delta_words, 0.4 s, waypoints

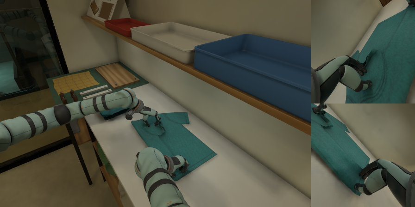R 75 592 399, 14 99 9, 83 -17 54, 21, tips 12 23 104, 18 56 105, 4 57 105. L -23 592 666, 10 100 2, -98 10 -17, 23, tips 12 -21 104, 18 -56 105, 3 -57 105. Base. Camera 609, -1 57 82, 100 1 0

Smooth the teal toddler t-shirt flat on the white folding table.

R right 4 down 1 away 2 tipnear 1 tipleft 2 open 18t501487500i499506500m500505500 L right 5 down 2 away 1 open 20t501513500i500494500m500491500 B500500500
